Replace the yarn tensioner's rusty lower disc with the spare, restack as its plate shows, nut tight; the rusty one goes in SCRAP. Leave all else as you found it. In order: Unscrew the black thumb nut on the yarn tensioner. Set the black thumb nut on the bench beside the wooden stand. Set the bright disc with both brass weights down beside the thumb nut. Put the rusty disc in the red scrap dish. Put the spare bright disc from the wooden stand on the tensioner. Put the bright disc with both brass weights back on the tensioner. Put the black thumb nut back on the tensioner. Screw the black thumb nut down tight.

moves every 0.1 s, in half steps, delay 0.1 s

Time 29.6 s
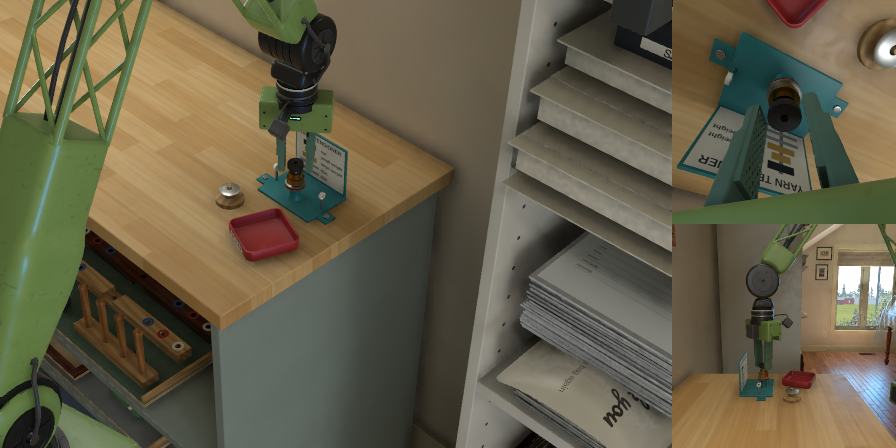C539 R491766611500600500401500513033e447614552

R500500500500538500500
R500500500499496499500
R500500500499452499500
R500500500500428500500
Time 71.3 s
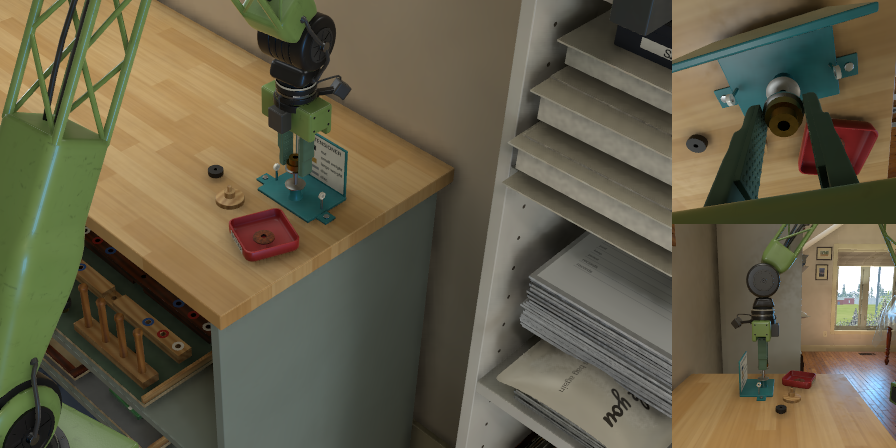C539 R491766611500600500570500429033e447614551

R500510500
R500510500
R500510500
R501510501
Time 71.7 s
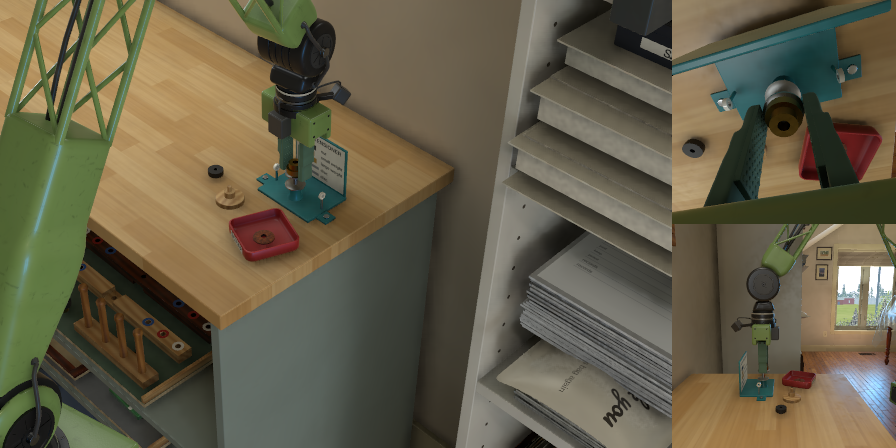C539 R491768611500600500570500429033e448615553

R501510501
R500510500
R500510500
R500510500
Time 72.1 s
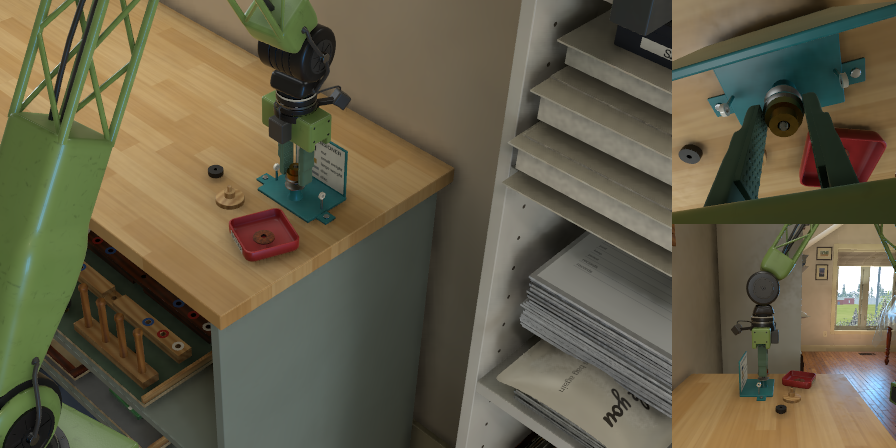C539 R491770611500600500570500429033e449616554

R500510500
R500510500
hold
hold
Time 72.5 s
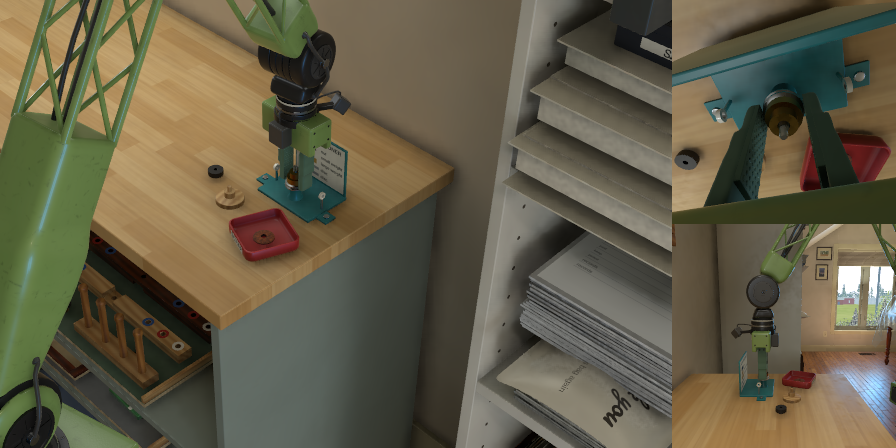C539 R491773612500600500570500429033e450617556

hold
R500502500500500500510
R500500500500500500509
hold
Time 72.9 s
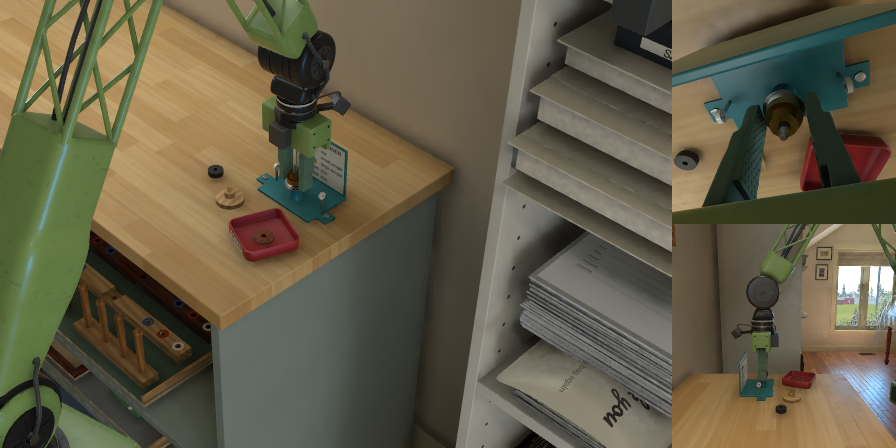C539 R491773611500600500570500429039e450617556

hold
hold
hold
R500486500
R497468500
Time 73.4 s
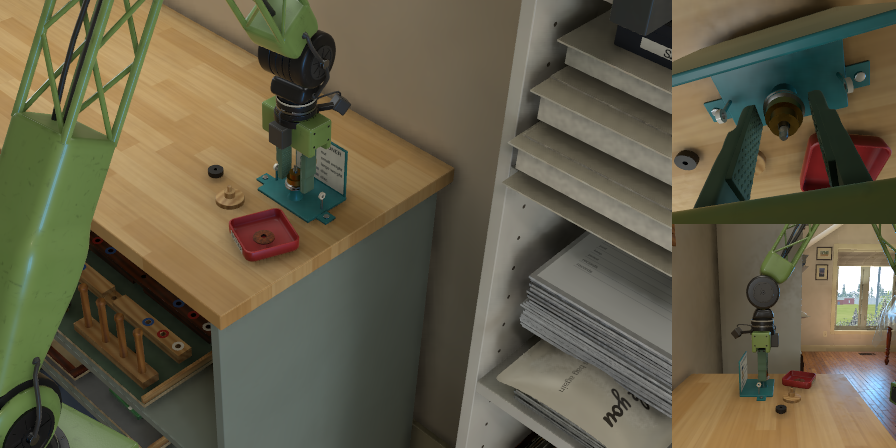C539 R491773611500600500570500429042e450617556

R492450503
R480446509500500500497
R452460520
R425482533
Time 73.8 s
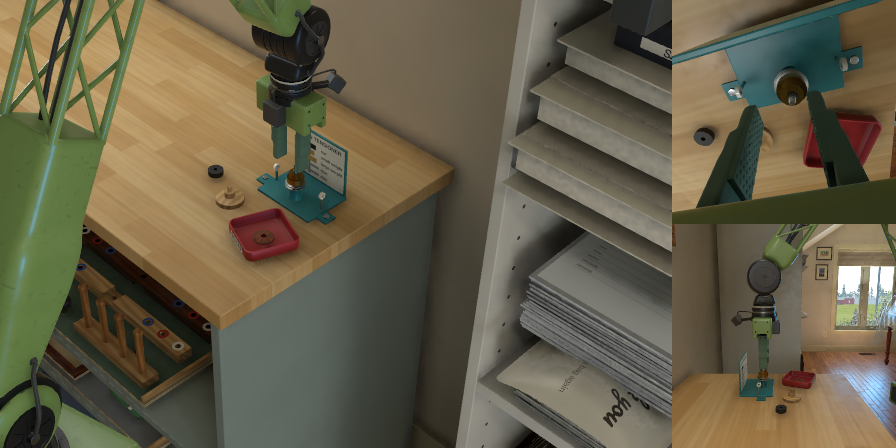C539 R487762613500600500570500429039e445613551

R414494538
R412500537
R415516537
R421530534499500501497
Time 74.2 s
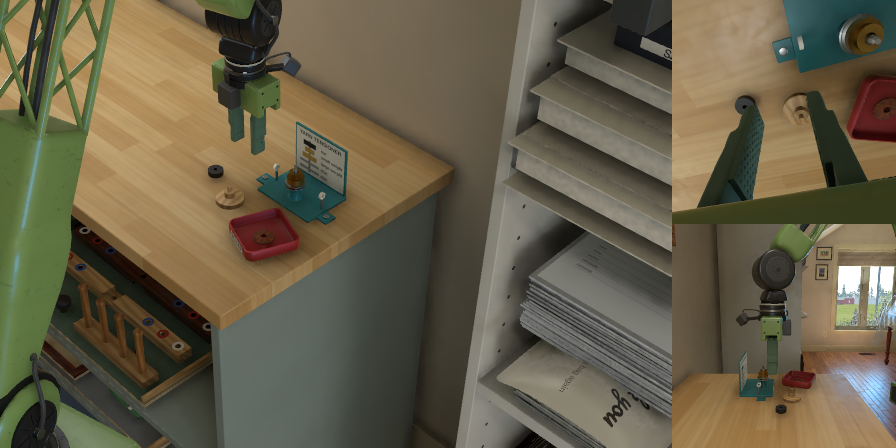C539 R469761621500600500570500429039e435611553

R441544526
R463554517501500501500
R483548509
R492534503
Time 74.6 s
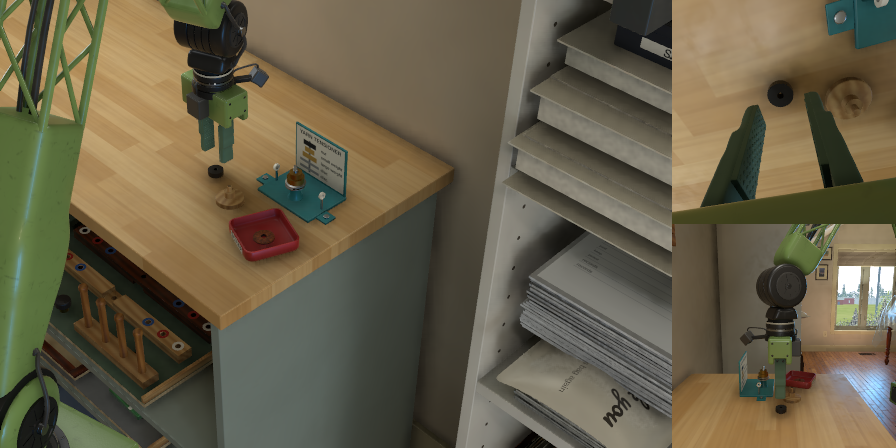C539 R458772626500600500570500429036e431615562

R497516500
hold
R500500500
hold
